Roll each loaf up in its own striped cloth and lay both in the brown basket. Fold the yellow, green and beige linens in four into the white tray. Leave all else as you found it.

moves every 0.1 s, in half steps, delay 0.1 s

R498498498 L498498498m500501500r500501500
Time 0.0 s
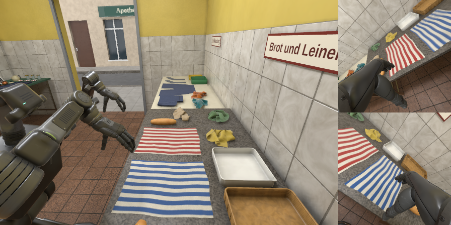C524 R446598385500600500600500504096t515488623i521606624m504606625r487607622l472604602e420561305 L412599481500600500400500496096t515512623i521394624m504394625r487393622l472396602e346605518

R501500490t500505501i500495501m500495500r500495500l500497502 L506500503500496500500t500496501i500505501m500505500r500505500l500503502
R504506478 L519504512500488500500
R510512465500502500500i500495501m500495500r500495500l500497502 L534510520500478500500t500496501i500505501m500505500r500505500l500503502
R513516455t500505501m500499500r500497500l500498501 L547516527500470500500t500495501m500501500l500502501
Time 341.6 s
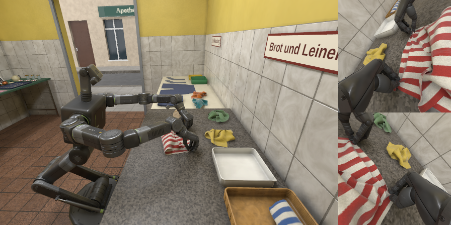C524 R526647448502600500591498541000t515535624i522547625m506548626r488548622l472549609e438599395 L525647505501600498430502572000t515460624i522449626m506456624r488453622l472451609e446610567

R496464504502504500500 L490462501500496500500
R492448501502506500500 L484448502500494500500
R484444500 L478444502500494500500t504471484
R480448502500504500500 L476448501500494500500
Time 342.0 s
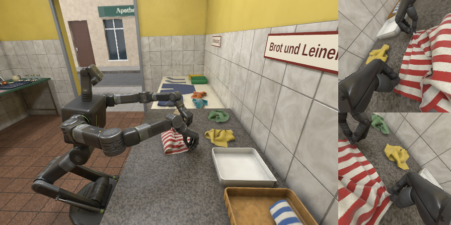C524 R526640448501600501593499537000t515535624i522547625m506548626r488548622l472549609e437595394 L523639504501600499428502569000t515455623i522450626m506455625r488453622l472451609e445606570

R478454502500504500500 L474452499500494500500
R476456501500504500500 L470454501500494500500t501491497i498507497m499498499r500496500l500496500
R470458501 L464460500500494500500
R464460500498502502500 L460462500500494502500t501490496i498508497m499499499e494476517
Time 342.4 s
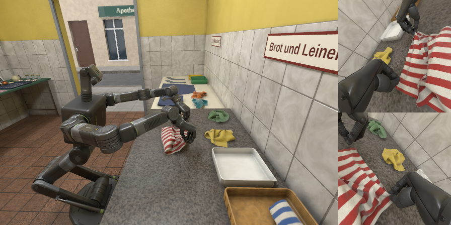C524 R521630448501600501594498535000t515535624i522547625m506548626r488548622l472549609e434591391 L518629504501600499425502566000t515455623i522449626m505453624r488452622l473449609e444602574

R462464500 L456464501502494502500t502485493i498512495m500502498
R460468502500500502500 L454468501502496502500t501488494i498511495m500502499
R456474499500500502500 L452478501502496502500t500496497i499506497m499500500
R452480499 L448484498500494502500t500503500i499502499m499498501
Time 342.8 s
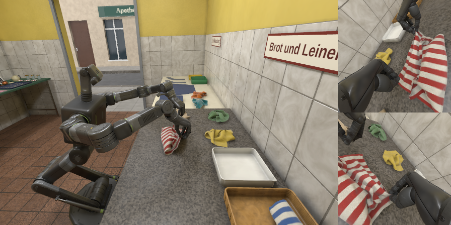C524 R513623448500600500594500534000t515535624i522547625m506548626r488548622l472549609e430588387 L509623504500600500422500563000t515454622i522448626m504452624r488450622l472447609e442598578

R450490501500500502500 L446494500500494500500t500503500
R448498500 L446502500500494500500
R450506501e478500478 L446508500500494502500
R450508501e474498477 L446510500500494502500t500501500e489496523
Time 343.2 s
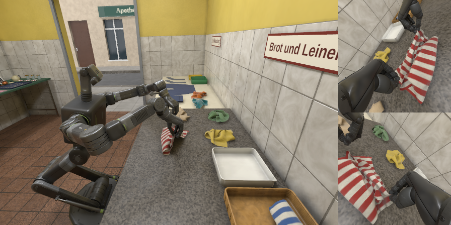C524 R502622447500600500594500534000t515535624i522547625m506548626r488547622l472549609e425587382 L497622503500600500419500559000t515457622i522448626m504451624r488449622l472447609e440598584

R450512501 L448512500500494500500e490496521
R450512501 L448510500500494500500i500502500
R452516499 L446516500500494502500
R454516499 L450518501
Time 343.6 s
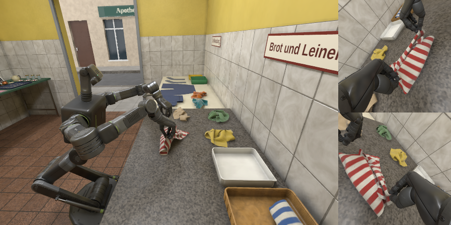C524 R492625447500600500594500534000t515535624i522547625m506548626r488547622l472549609e419588377 L486625503500600500417500555000t514458622i522448626m504451625r488449622l472447609e438598588

R458518501 L454518499500498500500
R462516502 L460516500500498500500
R470514501 L470514501500498500500
R478510500 L478510502500498500500t500499500m500501500
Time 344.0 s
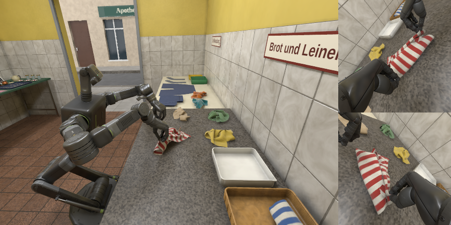C524 R484629447500600500594500534000t515535624i522547625m506548626r488547622l472549609e416591373 L477629503500600500415500553000t514458622i522449626m504450625r488449622l472447609e437599591

R488504501 L488504501i500502499
L494500501
Lt501499500
R498498502
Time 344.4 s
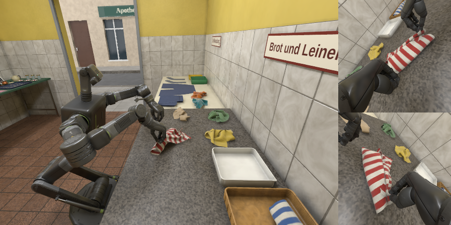C524 R482630446499600500594501534000t515535624i522547625m506548626r488548622l472549609e415591373 L475630503500600500415500553000t514458623i522449626m503451625r488449622l472447609e436600591

hold
hold
L514488500i500501500m500499500r500498500l500499500
R498498502 L532478498t500510502i500491502m500491501r499490501l498490502
L551468494t500524502i502477502m500473503r500480501l498477502
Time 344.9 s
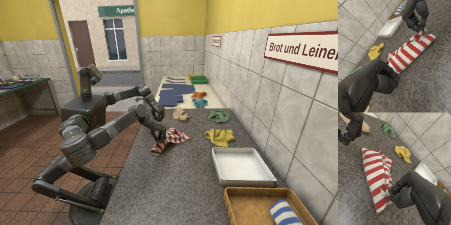C524 R482630446499600500594501534000t515535624i522547625m506548626r488547622l472549609e415591373 L479628502500600500415500553000t514459623i522447626m503449625r487446622l472445610e437599590

L561466491500502500500t500531501i500473501m501473501r500470500l500474500
L570468486i499477499m501476499r501478499l501481499
L574476482500502500500t501511500i498487498l501489498e520484450
L573490478r500495499l501493499e520488446
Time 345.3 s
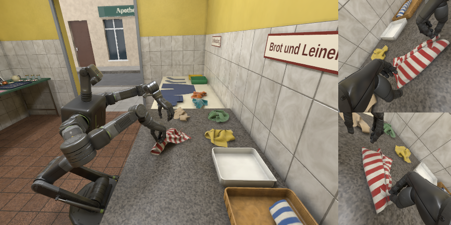C524 R482630446499600500594501534000t515535624i522547625m506548626r488548622l472549609e415591373 L494622499499600500416499554055t515489624i522419627m504418626r488418622l471418610e441596581

L573500474i499498499l501496499
L570510469500500498500
L566518465
L561524460
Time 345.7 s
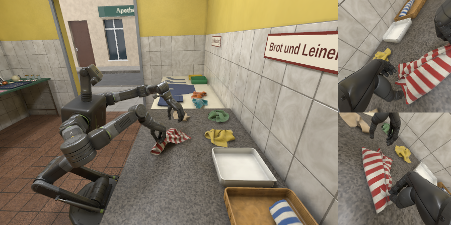C524 R482630446499600500594501534000t515535624i522547625m506548626r488547622l472549609e415591373 L509624493499600500416499554058t515489625i521417626m504416626r488416621l472414609e445596568

L557530460
L551534461
L540534466
L529528473
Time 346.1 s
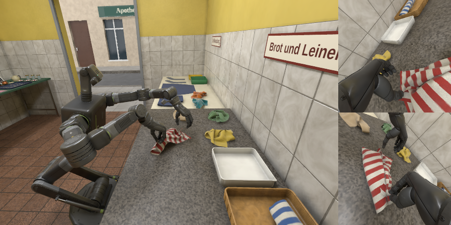C524 R482630446499600500594501534000t515535624i522547625m506548626r488548622l472549609e415591373 L520631484499600501416499554058t515489625i521417626m504416626r488416621l472414609e447599553

L518520482
L509510491
hold
hold
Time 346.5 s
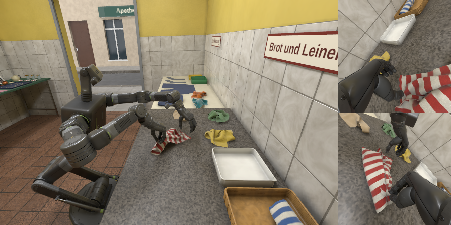C524 R482630446499600500594501534000t515535624i522547625m506548626r488547622l472549609e415591373 L523634481499600500416499554058t515489625i521417626m504416626r488416621l472414609e447600548

hold
hold
L498502500500496500500t500498500i500502500m500502500r500502500l500502500
L500506498500492500500t500494500
L502512498500488500500t500499500e499496490
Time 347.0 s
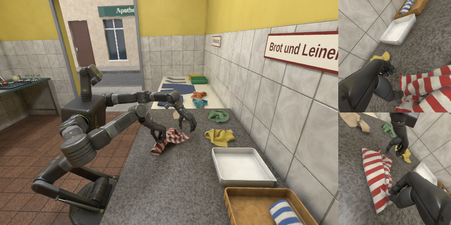C524 R482630446499600500594501534000t515535624i522547625m506548626r488547622l472549609e415591373 L524635481499600500415499553056t515488625i521418626m504417626r488417621l472415609e447601547

L504514498500486498500t500494499i500503499m500502499e499494490
L504514496500486498500t500502500i500500499m500501500e500496486
L505516494498486498500i500499500e500498484
L505518494498484500500
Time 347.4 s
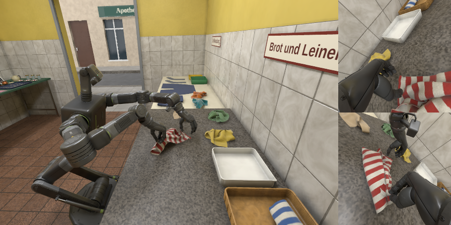C524 R482630446499600500594501534000t515535624i522547625m506548626r488547622l472549609e415591373 L525638480500600500410500544051t515485625i521420625m504419625r488418621l472416609e447599545

L504514496500484500500
L502512498500488500500
L502508498500492500500
hold
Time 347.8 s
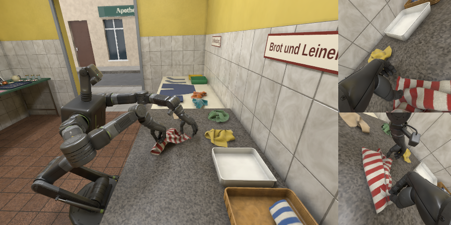C524 R482630446499600500594501534000t515535624i522547625m506548626r488548622l472549609e415591373 L526642479500600500406500535054t515488625i521418625m504419626r488418621l472416609e447600542

hold
hold
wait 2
L496496504
hold
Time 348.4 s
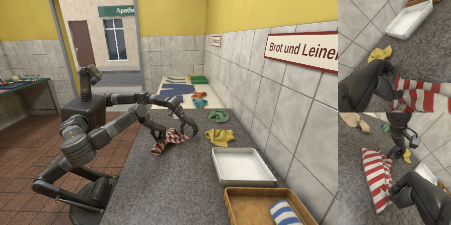C524 R482630446499600500594501534000t515535624i522547625m506548626r488547622l472549609e415591373 L527642479500600500406500534054t515488625i521418625m504419626r488418621l472416609e447600542

hold
hold
L498508502
L498516502
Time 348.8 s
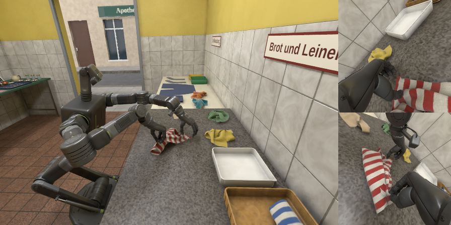C524 R482630446499600500594501534000t515535624i522547625m506548626r488548622l472549609e415591373 L527643479500600500406500534054t515488625i521418625m504419626r488418621l472416609e447600542

L498520502
L498518502498500498500
hold
L498502502
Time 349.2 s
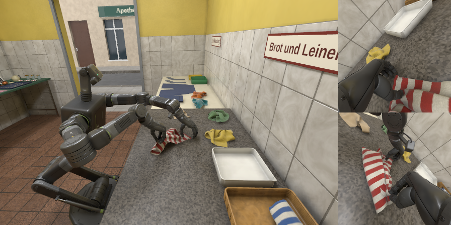C524 R482630446499600500594501534000t515535624i522547625m506548626r488548622l472549609e415591373 L527647479500600500406501534054t515488625i521418625m504419626r488418621l472416609e447603543

hold
hold
hold
L498500502
L498504502
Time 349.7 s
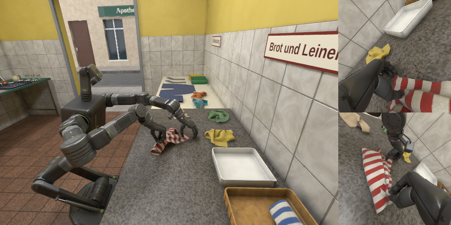C524 R482630446499600500594501534000t515535624i522547625m506548626r488547622l472549609e415591373 L527647479501600500406501534054t515488625i521418625m504419626r488418621l472416609e447603543

L496504502
L496504502
L498506502
hold
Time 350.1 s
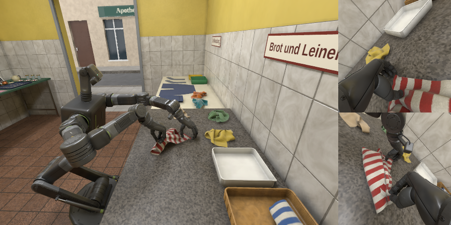C524 R482630446499600500594501534000t515535624i522547625m506548626r488547622l472549609e415591373 L527647479501600500406501534054t515487625i521418625m504419626r488418621l472416609e447603543

Lt500500499
L498504504
hold
hold
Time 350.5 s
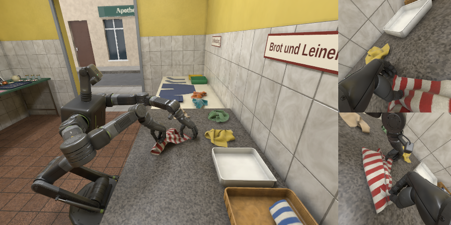C524 R482630446499600500594501534000t515535624i522547625m506548626r488547622l472549609e415591373 L527647479500600500406501534054t515488624i521418625m504419625r488418621l472416609e447603543

Lt500497500i500503500m500503500r500503500l500503500
Lt500494501i500505500m500505500r500505500l500505500
Li500505500r500505500l500505500
Li500505500m500505500r500505500l500505500
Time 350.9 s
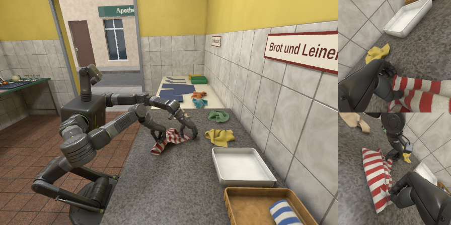C524 R482630446499600500594501534000t515535624i522547625m506548626r488548622l472549609e415591373 L526647479500600500406501534048t515486624i521423625m504423625r488422621l472421609e447603543

Lt500495500i500505500m500505500r500505500l500505500
Li500505500m500505500r500505500l500505500
Lt500495500i500505500m500505500r500505500l500505500
Lt500495500i500505500m500505500r500505500l500505500
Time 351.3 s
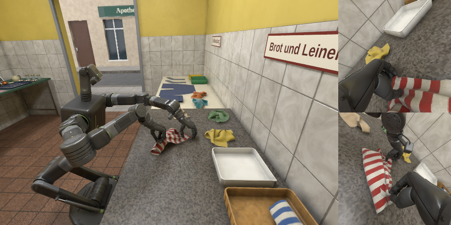C524 R482630446499600500594501534000t515535624i522547625m506548626r488547622l472549609e415591373 L526647479500600500406500534040t515484625i521429625m504429625r488428621l472427609e447603543

Lt500494500i500505500m500505500r500505500l500505500
Lt501494500i500505500m500505500r500505500l500505500
Lt501493500i500505500m500505500r500505500l500505500
Lt501493500i500505500m500505500r500505500l500505500
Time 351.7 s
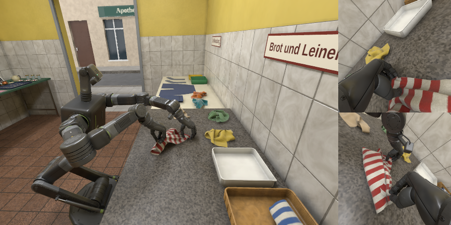C524 R482630446499600500594501534000t515535624i522547625m506548626r488547622l472549609e415591373 L526647479500600500406500534030t515480625i521435626m504435625r488434622l472433609e447603543

Lt500493500i500505500m500505500r500505500l500505500
Lt500492500i500506500m500505500r500505500l500505500
Lt500492499i500506500m500505500r500505500l500505500
L500504502t500491499i500506500m500505500r500505500l500505500
